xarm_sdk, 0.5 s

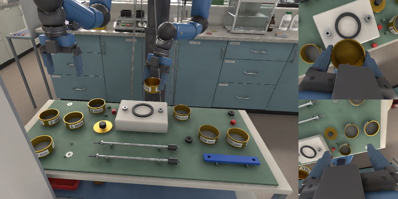R 583 -261 259, 0 0 -100, 0 -100 0, 94. L 426 28 146, 38 -19 -91, -45 -89 0, 76. Base. Camera 1143 92 547, -83 -9 -56, -12 99 2
right.set_servo_cartesian([583.1, -261.3, 259.0, -180.0, 0.1, 0.0])
right.set_gripper_position(850)
left.set_servo_cartesian([426.3, 28.0, 145.6, 180.0, -24.9, -26.6])
left.set_gripper_position(689)
base.move(0.0, 0.0, 0.0)

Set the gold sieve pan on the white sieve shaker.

right.set_servo_cartesian([582.5, -260.5, 259.6, -180.0, 0.0, 0.0])
left.set_servo_cartesian([425.6, 28.7, 146.2, 180.0, -24.9, -26.6])
left.set_gripper_position(601)
base.move(63.5, -23.6, 0.0)
